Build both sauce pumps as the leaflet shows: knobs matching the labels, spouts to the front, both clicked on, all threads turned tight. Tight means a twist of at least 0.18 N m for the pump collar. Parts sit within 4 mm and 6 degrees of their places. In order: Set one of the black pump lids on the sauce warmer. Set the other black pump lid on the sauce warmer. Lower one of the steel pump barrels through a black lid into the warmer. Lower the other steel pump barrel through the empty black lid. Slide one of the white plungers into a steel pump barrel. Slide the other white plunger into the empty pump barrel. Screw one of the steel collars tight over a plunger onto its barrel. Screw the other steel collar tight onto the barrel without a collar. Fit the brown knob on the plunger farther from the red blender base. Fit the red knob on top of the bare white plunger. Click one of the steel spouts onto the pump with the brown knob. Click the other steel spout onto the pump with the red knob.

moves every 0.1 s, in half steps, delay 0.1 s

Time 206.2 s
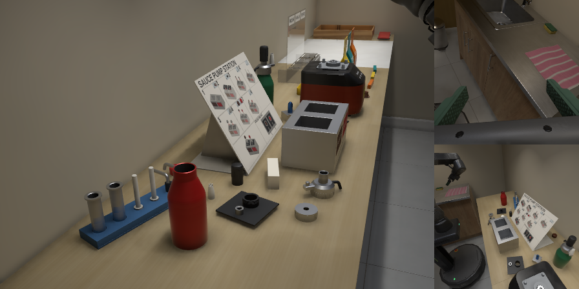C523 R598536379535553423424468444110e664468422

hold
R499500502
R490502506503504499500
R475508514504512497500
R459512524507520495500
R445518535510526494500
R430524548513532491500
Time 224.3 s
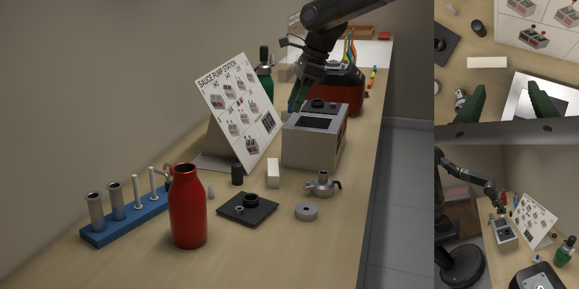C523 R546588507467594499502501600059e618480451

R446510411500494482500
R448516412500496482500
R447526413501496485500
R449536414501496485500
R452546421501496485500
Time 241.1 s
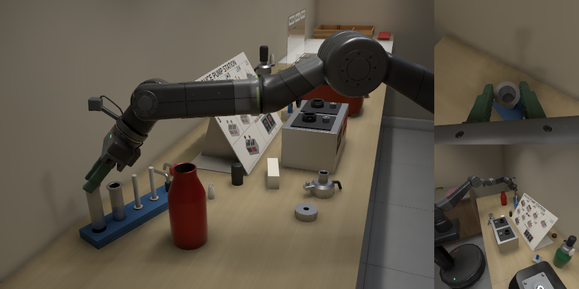C523 R429599434434574487480500598036e557539424

R529404486
R550408498
R570420517500502500500
R584440537
R592460548500502500500
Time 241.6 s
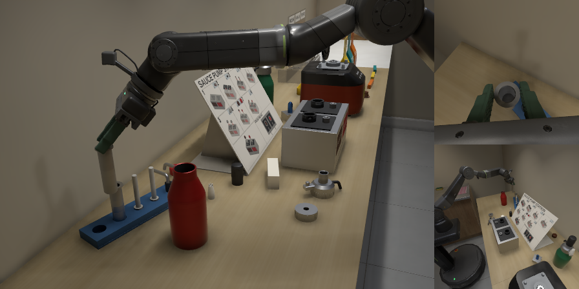C523 R441577434434574487481499598036e568518423

R595478556
R593484560500502500500
R591490563
R593490564
R594490562500502500500
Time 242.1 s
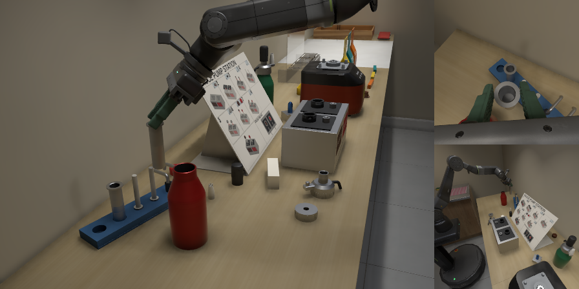C523 R465572450433573488482499598036e586496430

R592490561
R592492561501502498500
R592492561499502497500
R592490561
R592490561500502500500
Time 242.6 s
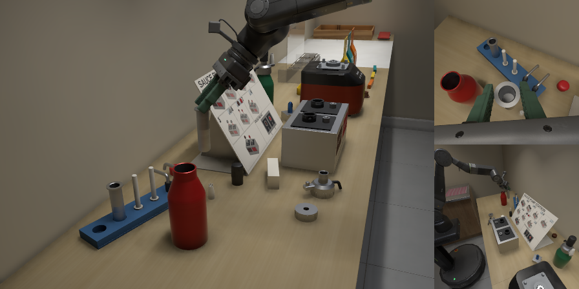C523 R490570466433574489484500599036e603485436

R592490561
R592490561500502500500
R592492561
R592492561501502498500
R592490561
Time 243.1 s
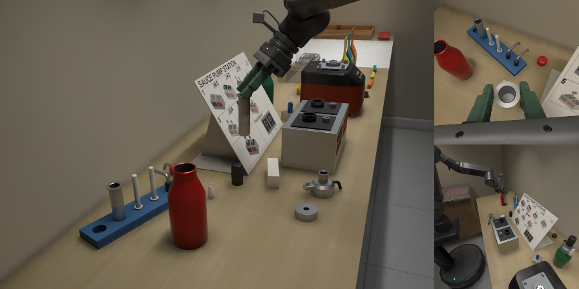C523 R516568485433574490485500599036e620477442

R593490560500502500500
R593492560500504500500
R591492560
R591490560
R592492561
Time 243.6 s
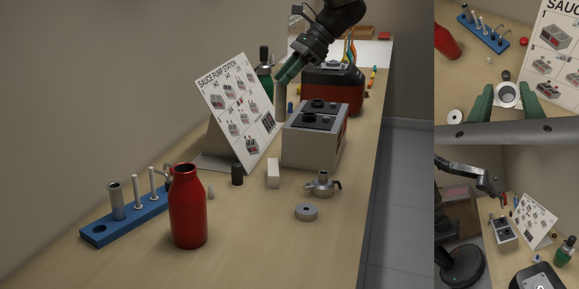C523 R538566499433574492487500599036e630474444

R590490562500502500500
R583490566
R566492573500502500500
R544496573
R521510553501502498500
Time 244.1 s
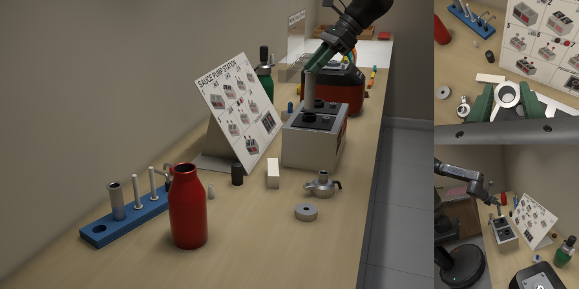C523 R559565518433573492489500599036e637474450

R505522525
R499516506
hold
hold
hold
hold
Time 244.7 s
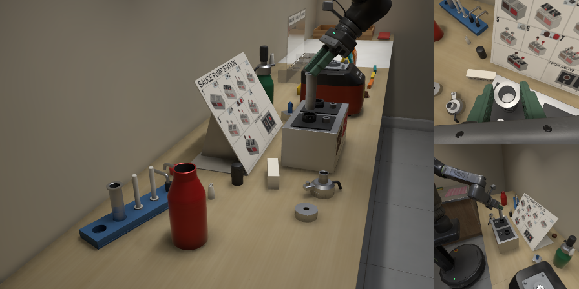C523 R560568524433574493489500599036e636476455

R500498496
R499500493
hold
hold
hold
R502508501
